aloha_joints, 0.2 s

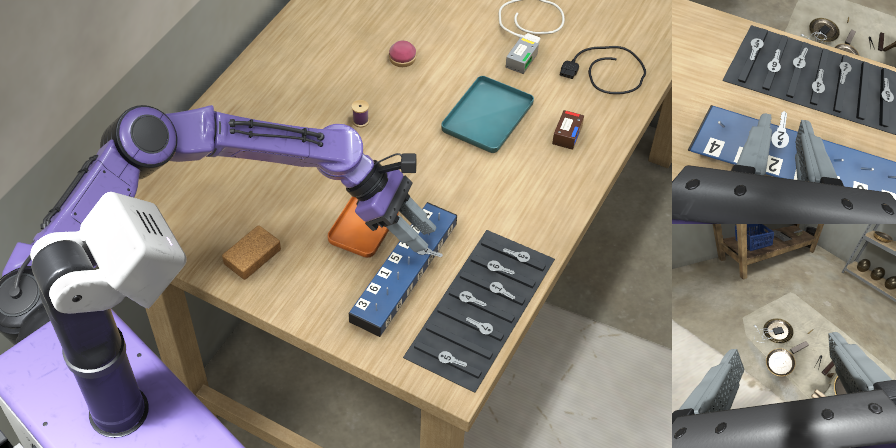R joints 10 18 -100 133 -14 130 -94, 260 -653 1063, 68 -52 -52, -39 -86 35, 94. L joints 103 28 46 67 -2 -40 116, 674 120 889, 29 -63 -72, -91 -41 0, 29. Torso joints 735. Base. Camera -157 -676 2365, 39 48 -78, 74 -67 -4
[1.790, 0.489, 0.800, 1.162, -0.030, -0.704, 2.033, 0.31, 0.173, 0.313, -1.743, 2.329, -0.251, 2.269, -1.649, 1.00, 0.735, 0.000, 0.000, 0.000]

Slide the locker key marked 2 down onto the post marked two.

[1.935, 0.602, 0.756, 1.291, -0.049, -0.758, 2.086, 0.31, 0.171, 0.316, -1.743, 2.331, -0.252, 2.273, -1.647, 1.00, 0.734, 0.000, 0.000, 0.000]
